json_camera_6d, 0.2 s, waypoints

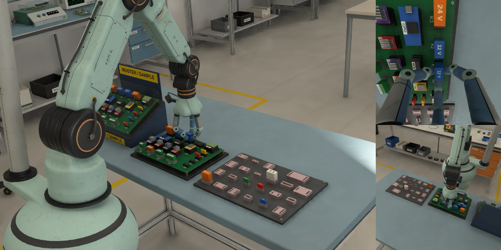R 8 37 1565, 8 89 45, 96 -19 22, 13, tips 0 -14 145, 14 8 145, -12 7 144. Base. Camera 740, -9 -90 -43
{"arm": {"position": [0.008, 0.037, 1.565], "rotation": [-0.282, -0.417, 0.864, 0.956, -0.193, 0.219], "gripper": 0.013, "thumb": [0.000, -0.014, 0.145], "index": [0.014, 0.008, 0.145], "middle": [-0.012, 0.007, 0.144]}, "base": [0.000, 0.000, 0.000]}

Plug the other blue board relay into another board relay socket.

{"arm": {"position": [0.007, 0.035, 1.565], "rotation": [-0.282, -0.415, 0.865, 0.956, -0.193, 0.219], "gripper": 0.000, "thumb": [0.000, -0.010, 0.143], "index": [0.008, 0.005, 0.142], "middle": [-0.006, 0.004, 0.142]}, "base": [0.000, 0.000, 0.000]}
